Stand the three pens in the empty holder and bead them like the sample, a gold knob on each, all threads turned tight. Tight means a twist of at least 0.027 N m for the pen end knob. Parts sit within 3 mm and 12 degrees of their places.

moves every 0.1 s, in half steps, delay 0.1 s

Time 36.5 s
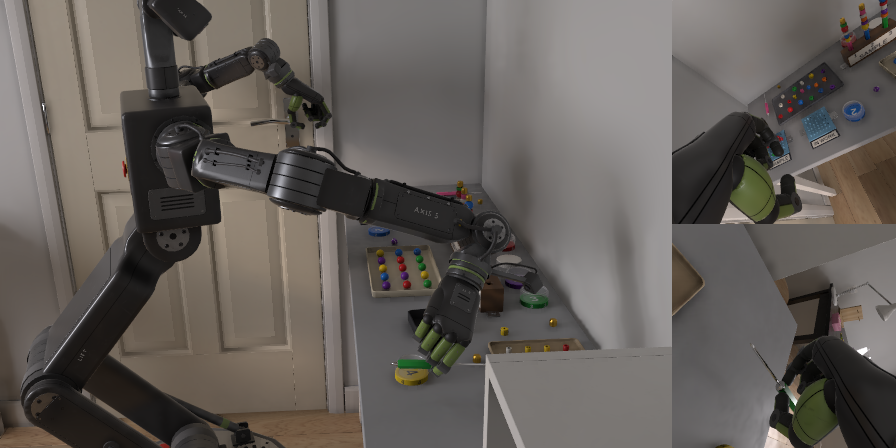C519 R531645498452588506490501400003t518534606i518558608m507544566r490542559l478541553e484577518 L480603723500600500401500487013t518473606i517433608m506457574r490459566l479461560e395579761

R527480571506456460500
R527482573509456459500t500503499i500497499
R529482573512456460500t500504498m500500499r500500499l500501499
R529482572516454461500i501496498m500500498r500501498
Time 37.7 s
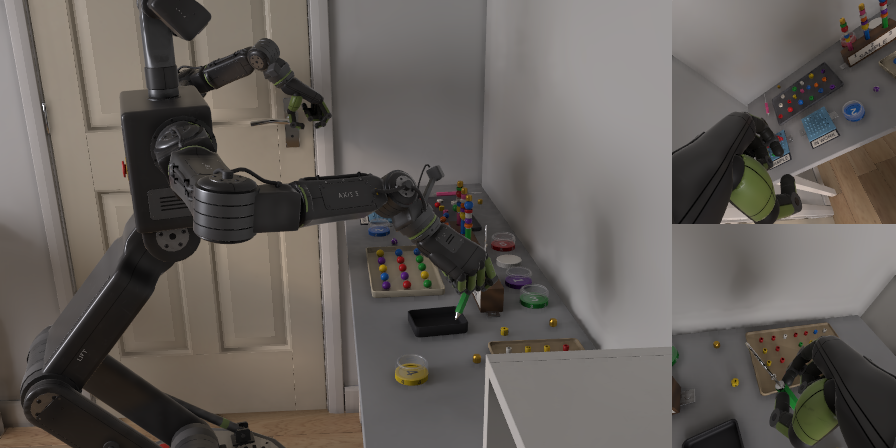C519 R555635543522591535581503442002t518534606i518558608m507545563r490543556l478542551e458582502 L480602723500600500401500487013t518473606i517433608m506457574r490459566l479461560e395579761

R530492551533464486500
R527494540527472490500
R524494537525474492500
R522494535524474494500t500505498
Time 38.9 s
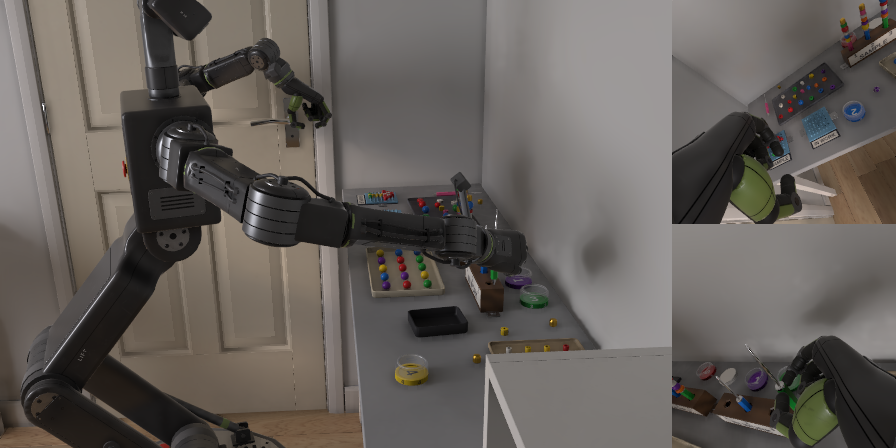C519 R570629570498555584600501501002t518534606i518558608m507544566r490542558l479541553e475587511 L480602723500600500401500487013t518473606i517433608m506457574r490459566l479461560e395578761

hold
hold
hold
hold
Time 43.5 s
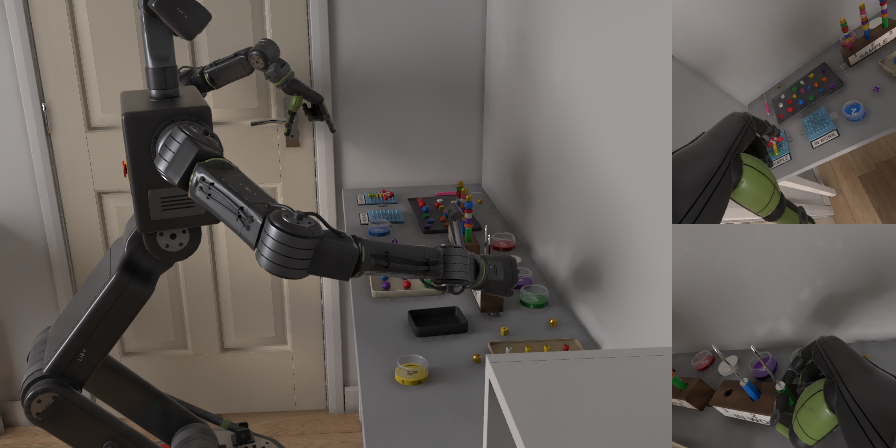C519 R571647584500554584600500500002t517534606i518558608m507544567r490542559l479541554e479602517 L480603723500600500401500487072t515512623i515394624m506457574r490459566l479461560e395579761

Rt500497500i500503500m500500499r500500499l500500499
Rt500496500i499505500
Rt500494500i499508500m500500503r500500502l500500502
Rt500496500m500500505
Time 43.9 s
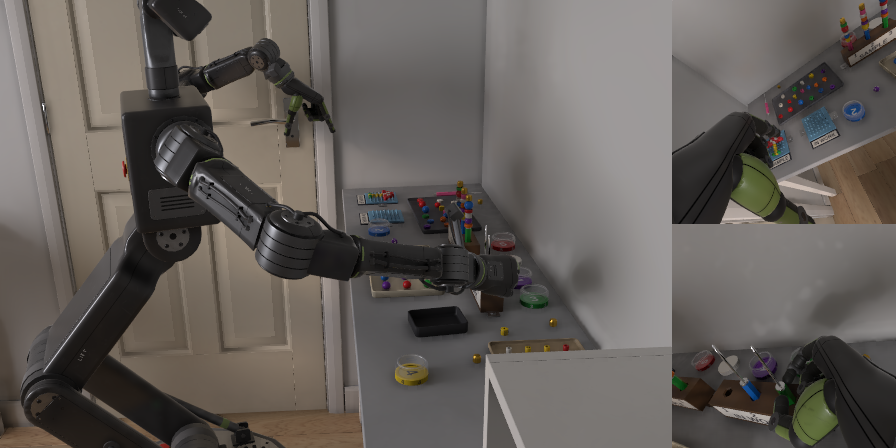C519 R571647584500554584600500500008t517530607i518562608m507544566r490542558l478540553e479602517 L480603723500600500401500487072t515512623i515394624m506457574r490459566l479461560e395579761

Ri500503499m500500506l501498503
Rm500500505r500500502l501498503
R498496491l501499503
R498494477r500500502l500500502
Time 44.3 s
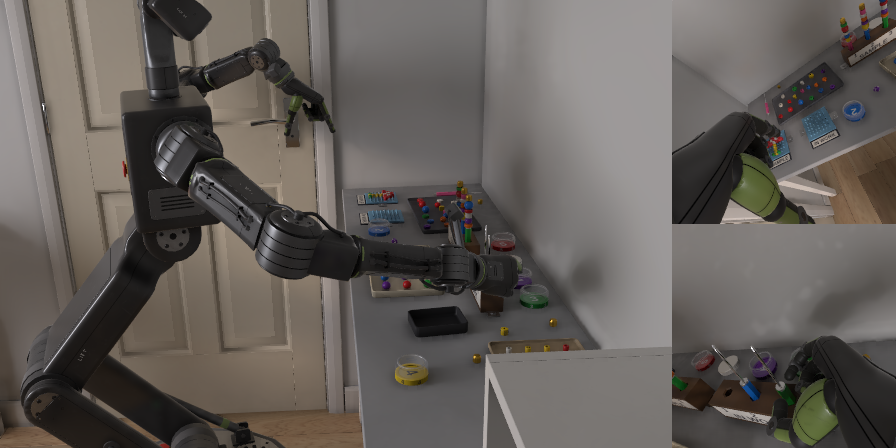C519 R571647584500554584600500500013t517527606i517567608m507544573r490542561l479539557e479602517 L480603723500600500401500487072t515512623i515394624m506457574r490459566l479461560e395579761

R500488461m500500501r500500502l500500502
R500478452e485500488
R500458452r500500502
R498440460498500500500r500499501
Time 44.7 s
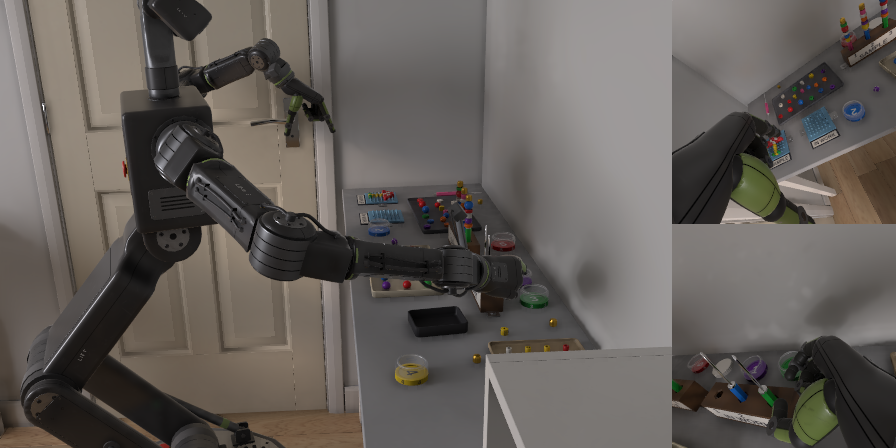C519 R571643575500555584600500500013t517527606i518567607m507544574r490542564l479539559e476601515 L480603723500600500401500487072t515512623i515394624m506457574r490459566l479461560e395579761

R490430473494498499500r500499501
R478440488488494499500r500499501l500500501
R465450501482490499500
R451458512474488497500r500499501
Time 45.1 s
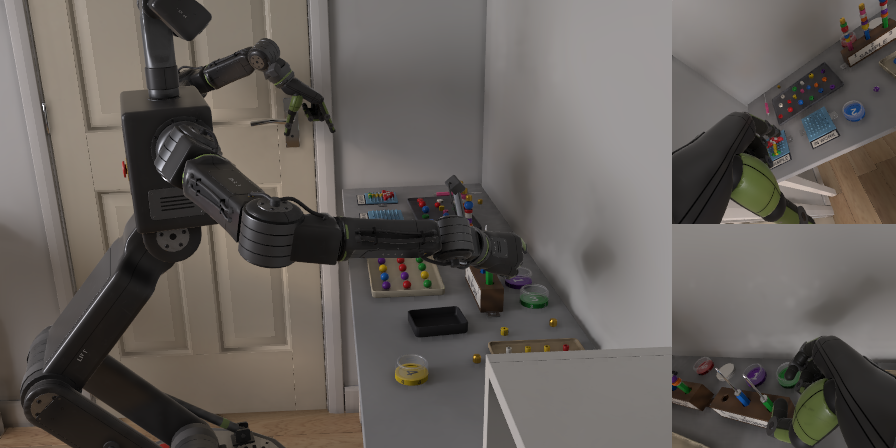C519 R567630570498560580600499502013t517527606i518567607m507544574r490541565l479538559e473594510 L480603723500600500401500487072t515512623i515394624m506457574r490459566l479461560e395579761

R444462519470486496500
R441462520468484496500
R441464520468484496500
R443464520468486496500
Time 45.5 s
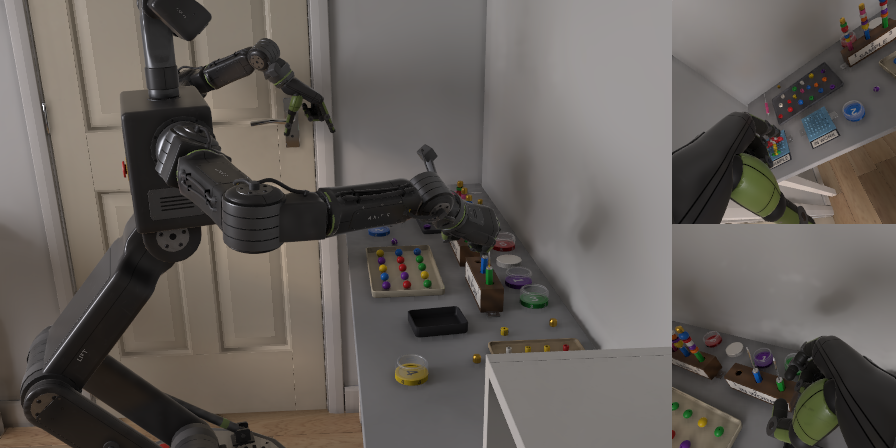C519 R555623574492577564599499513013t517527606i518567607m507544574r490540566l479539560e468587506 L480603723500600500401500487072t515512623i515394624m506457574r490459566l479461560e395579761

R443464520469486494500
R441464520469486492500
R441466520469486492500
R441466522469484492500
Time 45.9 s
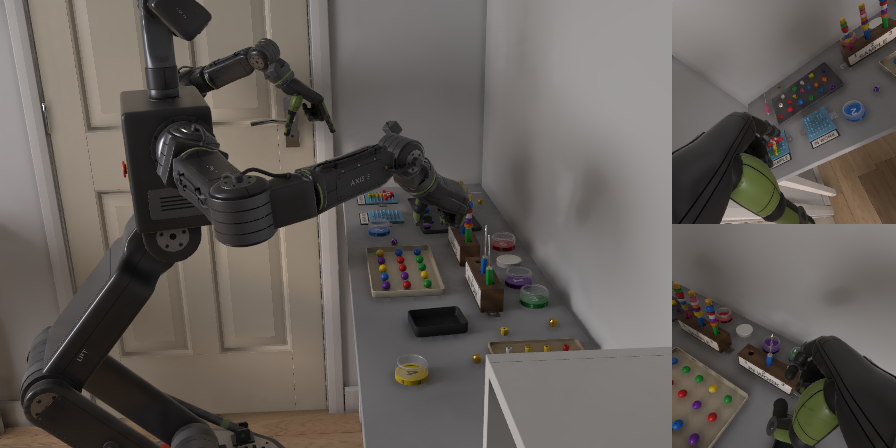C519 R542616577491590542597499523013t517527606i518567607m507544574r490540566l479539560e464583504 L480603723500600500401500487072t515512623i515394624m506457574r490459566l479461560e395579761

R441466520469484492500
R441466520470486490500
R441468522470486490500
R441468520471486491500
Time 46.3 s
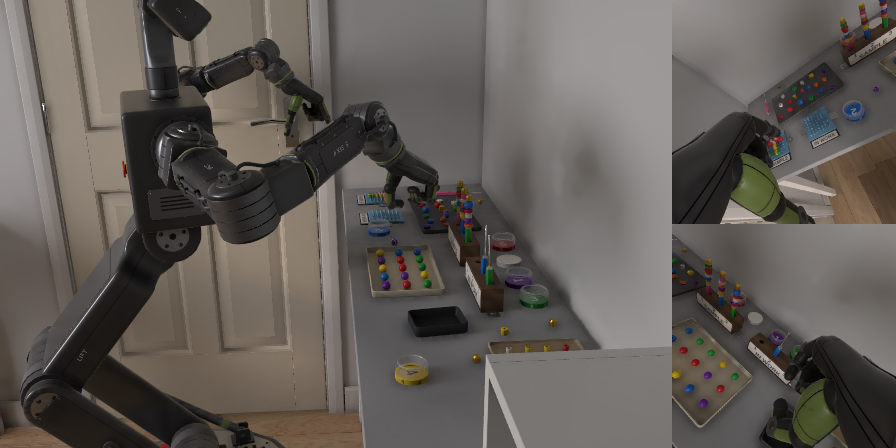C519 R530610581495598518594499534013t517527606i518567607m507544574r490540566l479539560e464582505 L480603723500600500401500487072t515512623i515394624m506457574r490459566l479461560e395579761

R450472516475488492500
R462480513481490493500
R477486509489494495500
R491494504
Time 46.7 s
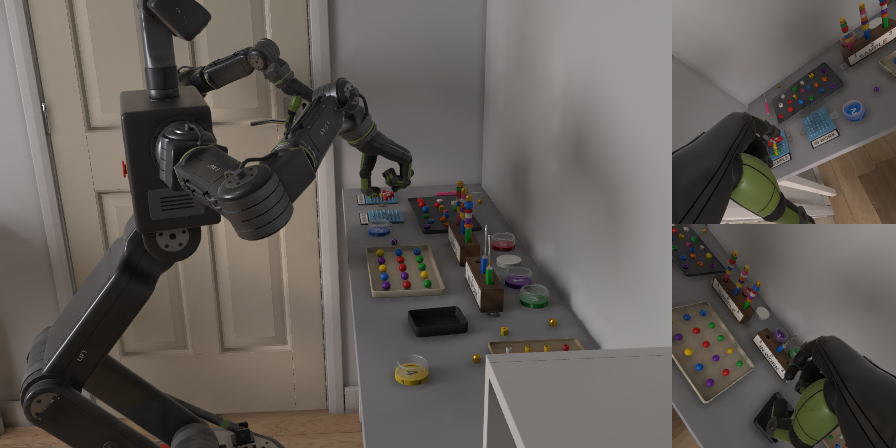C519 R520605584500600501591499541013t517527606i518567607m507544574r490540566l479539560e468581507 L480603723500600500401500487072t515512623i515394624m506457574r490459566l479461560e395579761

hold
hold
B500500499
B500501495
B501501486
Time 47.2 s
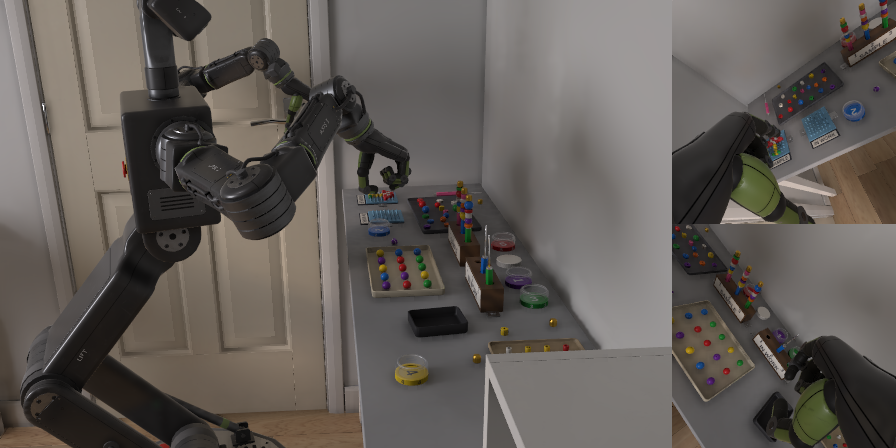C519 R520604584500600500591499541013t517527606i518567607m507544574r490540566l479539560e469581507 L480603723500600500401500487072t515512623i515394624m506457574r490459566l479461560e395579761

R498498500 B503502476
B504503467
B504504460
B505505451
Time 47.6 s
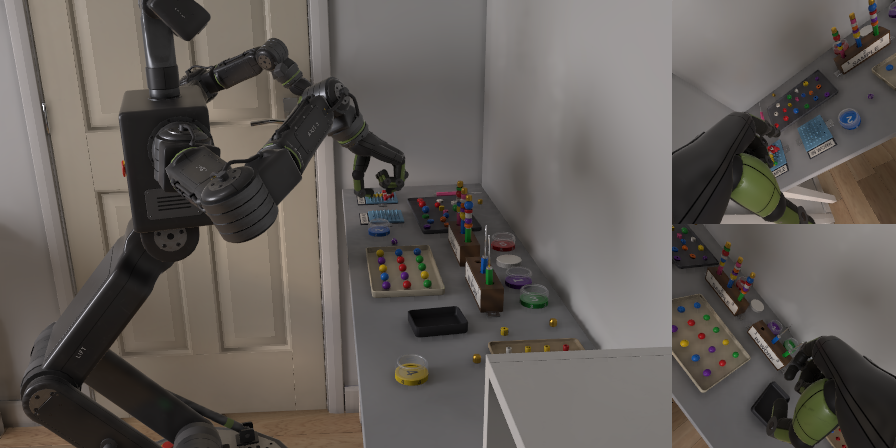C519 R517604577500600500594499535013t517527606i518567607m507544574r490540566l479539560e462581504 L487602719500600500400500493072t515512623i515394624m506457574r490459566l479461560e405579763

B506506444
B507506438
B507507433
B507507427
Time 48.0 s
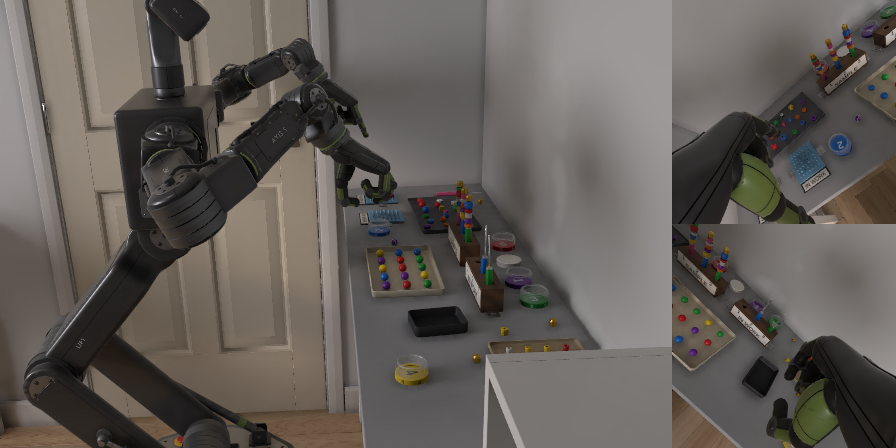C519 R509604563501600500598499519013t517527606i518567607m507544574r490540566l479539560e442581500 L503603707500600500401500510072t515512623i515394624m506457574r490459566l479461560e430579764

B508507424
B509507421
B509508420
B508508421
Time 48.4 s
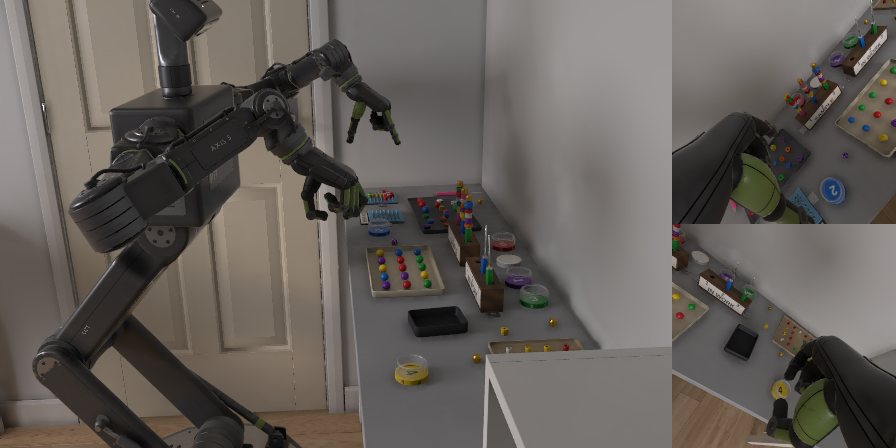C519 R494604544501600500600499496013t517527606i518567607m507544574r490540566l479539560e414581499 L522602686500600500406500533072t515512623i515394624m506457574r490459566l479461560e464579759

B508508423
B508507424
B508507426
B507506431
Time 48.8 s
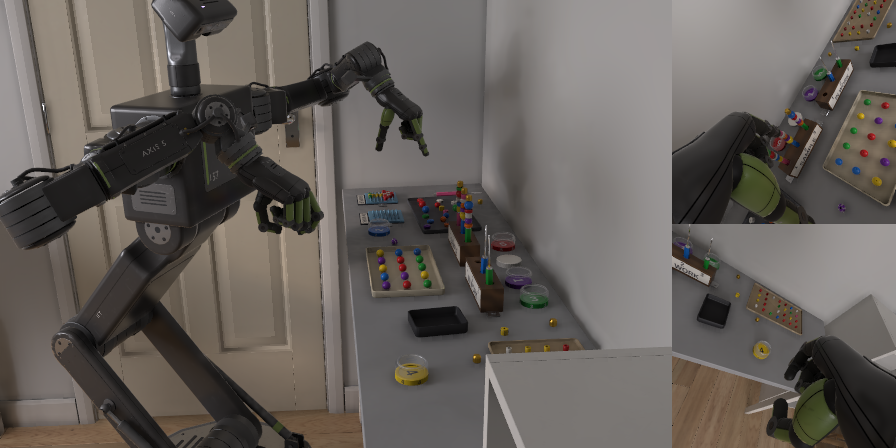C519 R475604530501600500596499472013t517527606i518567607m507544574r490540566l479539560e386581505 L536603661500600500416500555072t515512623i515394624m506457574r490459566l479461560e497579745

B507506437
B506506442
B505505449
B505504456
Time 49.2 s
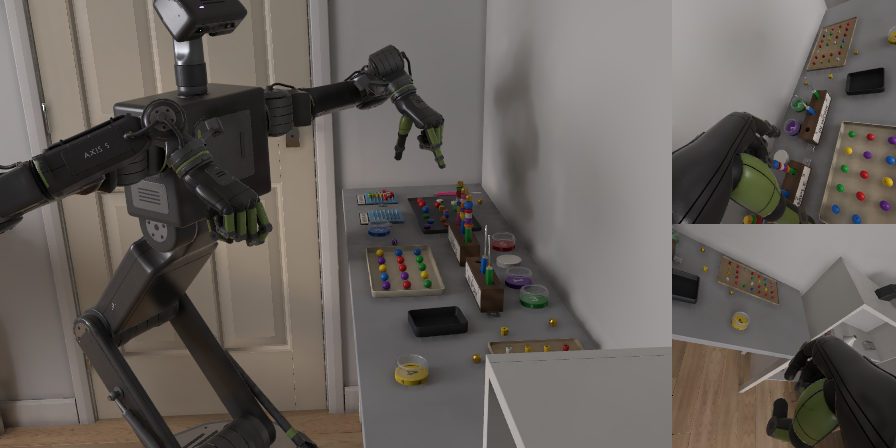C519 R457604521501600500588499453013t517527606i518567607m507544574r490540566l479539560e365581514 L542603638500600500429500570072t515512623i515394624m506457574r490459566l479461560e521579728

B504504465
B503503473
B502502482
B501501492
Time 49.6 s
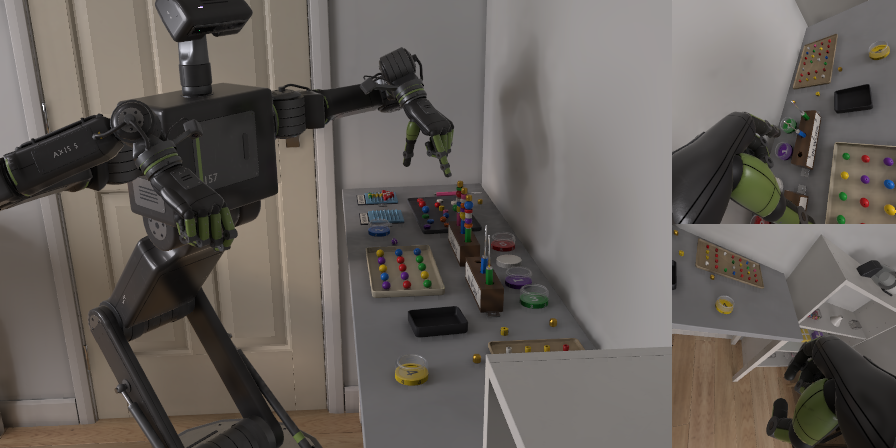C519 R445604518501600500583499444013t517527606i518567607m507544574r490540566l479539560e353581522 L544603624500600500438500578072t515512623i515394624m506457574r490459566l479461560e533579716

hold
hold
hold
hold
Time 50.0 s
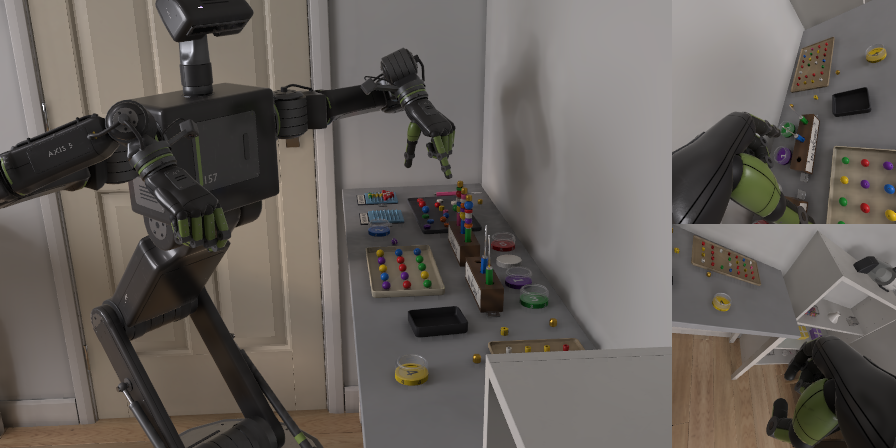C519 R444604518501600500582499442013t517527606i518567607m507544574r490540566l479539560e352581523 L544603622500600500439500579072t515512623i515394624m506457574r490459566l479461560e535579715

L504498517500492500500t500496501i500502501
L507498537500484502500t500483502i500512502
L512498559499472504500t500484501i500511501
L515498578499464504500t500488500i500511500
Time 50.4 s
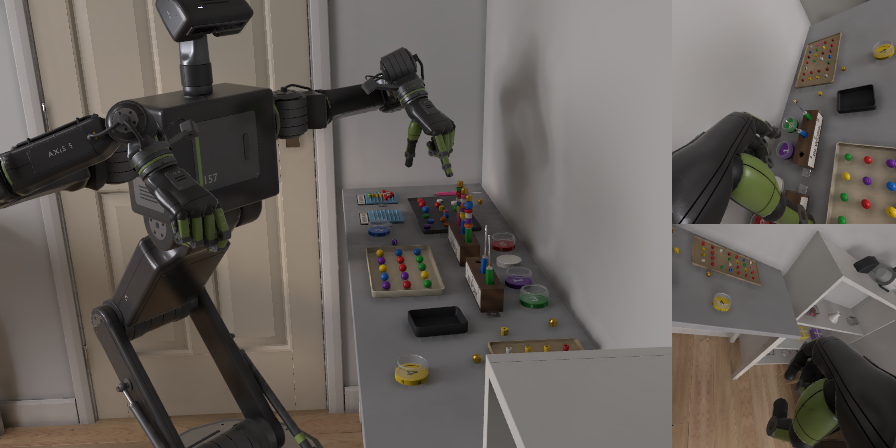C519 R444604518501600500582499442013t517527606i518567607m507544574r490540566l479539560e352581523 L545602626499600499434500575064t515506624i515399625m506457574r490459566l479461560e532579718

L519498594499456504500t500491500
L522500601499452506500t500486500i500509499
L523504605497450505500t500486500i500512500
L523508603495452503500t500490500i500512500
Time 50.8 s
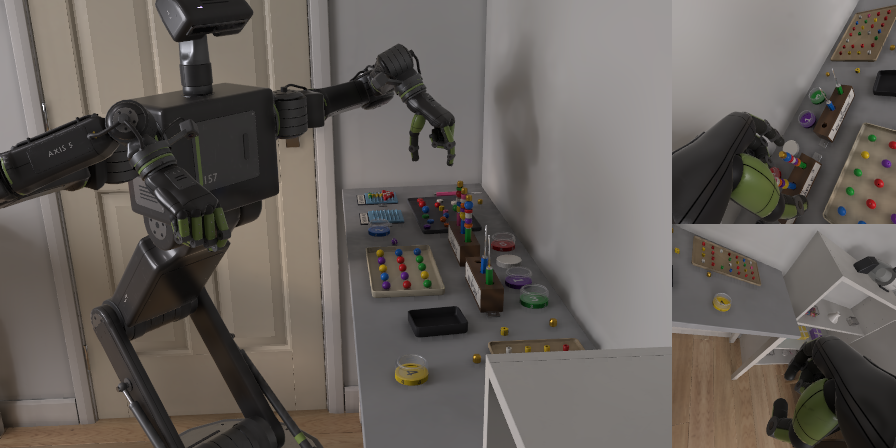C519 R444604518501600500582499442013t517527606i518567607m507544574r490540566l479539560e352581523 L549603646496600497414498550041t515489625i515412625m506457574r490459566l479461560e519579731

L522518601496452501500t500491500i500512500e417504549
L520528598496450501500t500492500i500512500e419508541
L520534598496450499500t500491500i500512500e419504535
L521538596496452499500t500499499i500502499e425502526
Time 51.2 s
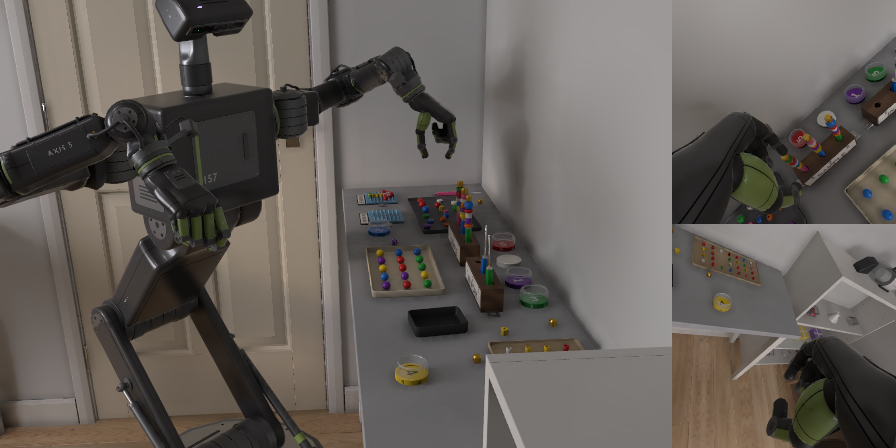C519 R444604518501600500582499442013t517527606i518567607m507544574r490540566l479539560e352581523 L555607668497600491401498515019t515476625i515428625m506457574r490459566l479461560e500580743

L519538596494452499500t500493498i500507498m500500498r500500498l500500499
L519538596494450499500t500499500i500502500m499500500r500501500l501500500
L519538594494450499500t500494499i500507499m500500499r500500499l500500499
L521540594496450499500t500490498i501510498m500500497r500500497l500500497e461506508
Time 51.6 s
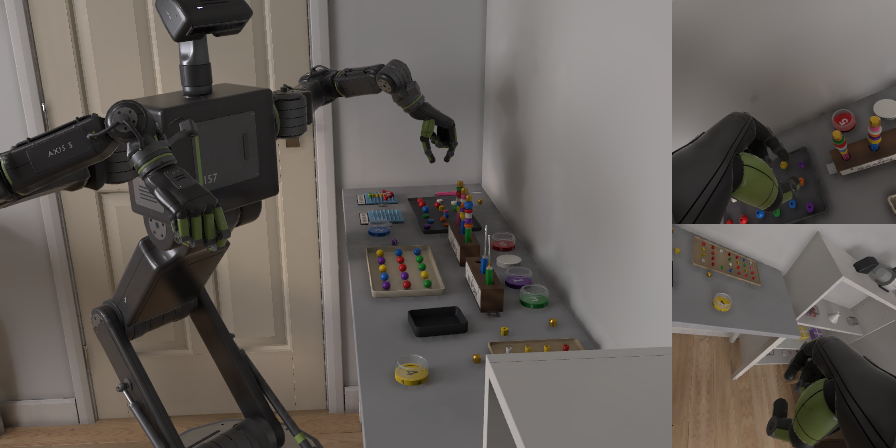C519 R444604518501600500582499442013t517527606i518567607m507544574r490540566l479539560e352581523 L559615689502599486403498477009t515470624i516436624m506457573r490460565l479461559e484580748

L521540594496452499500t500500501i500500501m500500501r500500501l500500501
L519538594494452499500t500499500i500499500m500500501r500500501l500500501
L519538596494450499500t500505502i499495502m500500502r500500502
L520538592494452499500m500500501
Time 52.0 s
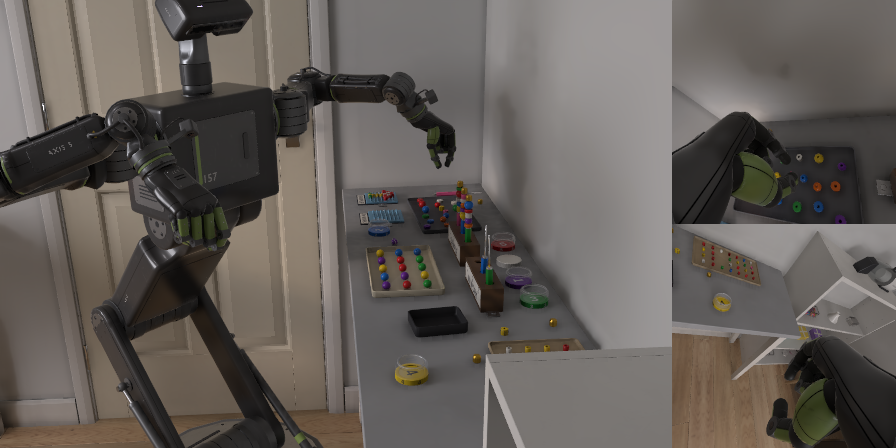C519 R444604518501600500582499442013t517527606i518567607m507544574r490540566l479539560e352581523 L564625710508598482418497443004t515467624i516439625m506457573r490460565l479461559e477581749

L520538592494452499500e500514498
L520538592494452499500t500501500e509518498
L520538592496452501500
L520538592496452501500
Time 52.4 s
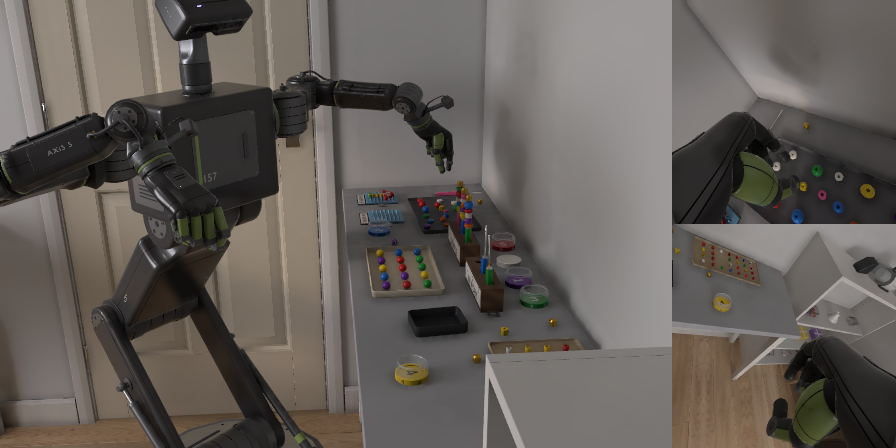C519 R444604518501600500582499442013t517527606i518567607m507544574r490540566l479539560e352581523 L569633731516597481445493417008t515469625i515436626m506457574r490460566l478461559e476583749

L520538592494450499500
L520538592494450499500
L518534581496456499500
L515530572498462500500e535516492
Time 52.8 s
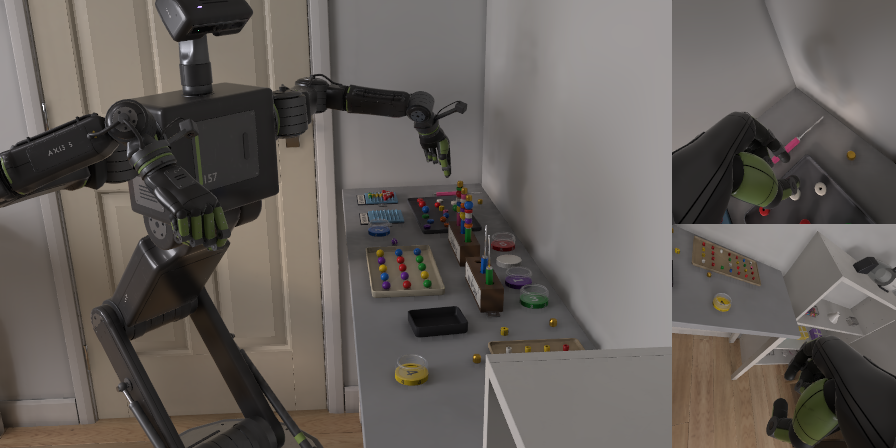C519 R444604518501600500582499442013t517527606i518567607m507544574r490540566l479539560e352581523 L574642752522596484479488403008t515469625i515436626m506457574r490460566l478461559e482585748

L511520552498472500500
L509510531499482498500
L503504513500490498500
hold
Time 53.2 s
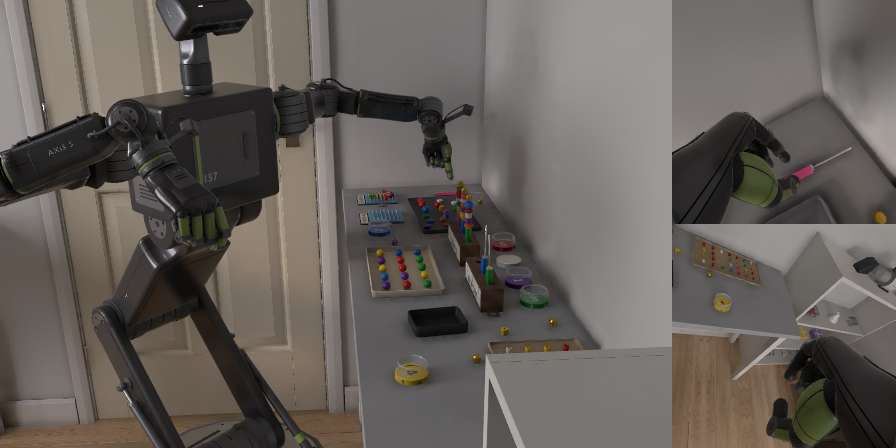C519 R444604518501600500582499442013t517527606i518567607m507544574r490540566l479539560e352581523 L577648765526596486501486401008t515469625i515436626m506457574r490460566l478461559e488588747

hold
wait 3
L501496496
hold
hold
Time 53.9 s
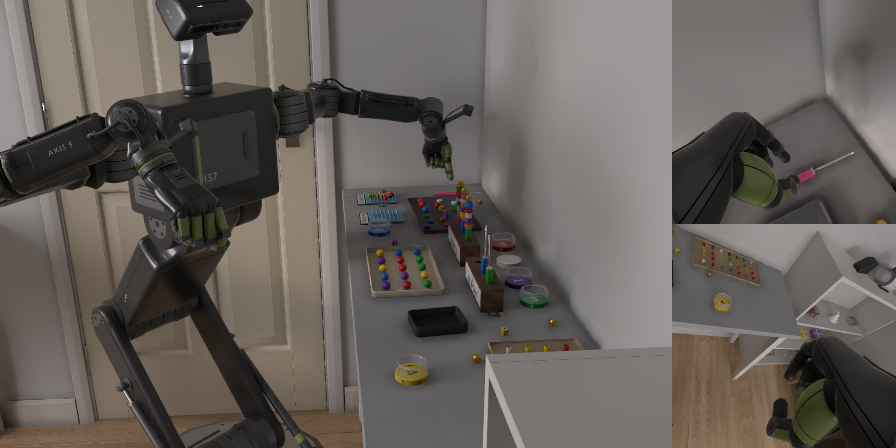C519 R444604518501600500582499442013t517527606i518567607m507544574r490540566l479539560e352581523 L577648765527596487502486401008t515469625i515436626m506457574r490460566l478461559e488588747

L501498496
hold
L500500498
L501512496500502500500
L501526494
L501538494500502500500
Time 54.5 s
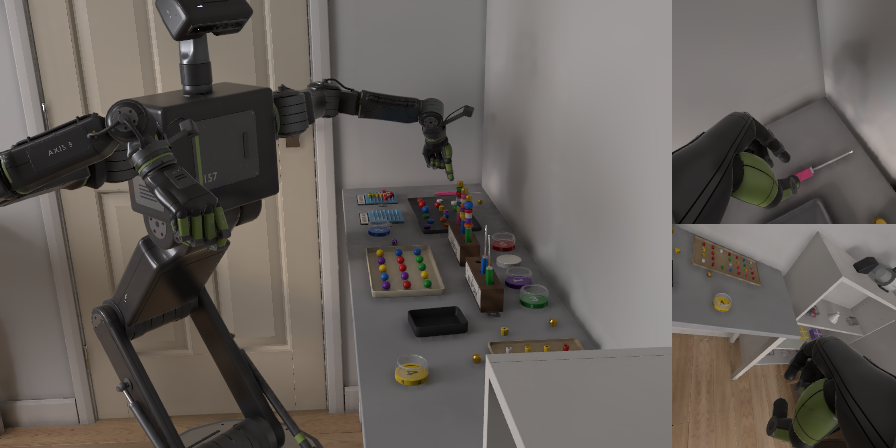C519 R444604518501600500582499442013t517527606i518567607m507544574r490540566l479539560e352581523 L577649765526596487502486401008t515469625i515436626m506457574r490460566l478461559e489588747

L501544494
L501536496
L500522498
L499516498
